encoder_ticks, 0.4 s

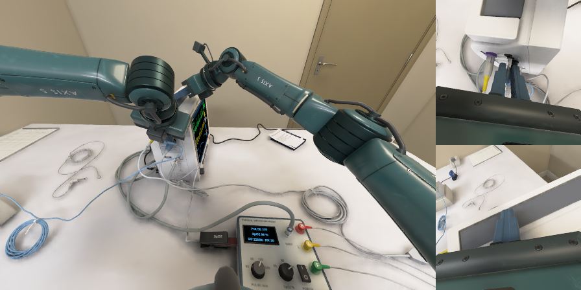R joints 94 1 -69 52 -74 52 -28, 613 159 276, 27 84 -48, 95 -30 0, 0. L joints 126 37 -107 120 -100 89 72, 467 160 206, 58 23 -78, -3 -95 -30, 10. Torso joints 226. Base. Camera 116 4 422, 82 4 -56, 5 -100 0
3119,2065,1260,2637,1204,2644,1735,0,3486,2466,836,3410,914,3059,2869,10,226,0,0,2048

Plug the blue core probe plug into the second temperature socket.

3114,2053,1252,2615,1203,2658,1727,0,3487,2457,820,3383,908,3042,2855,0,225,0,0,2048
